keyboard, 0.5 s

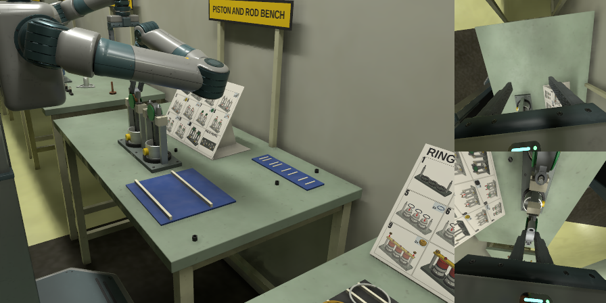R -344 356 1490, -31 83 46, -83 0 -56, 22. L -448 275 1795, 0 100 0, 81 0 58, 100. Base. Camera 604, 0 38 92, 100 -1 0

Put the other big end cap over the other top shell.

R> f12 w1 x22
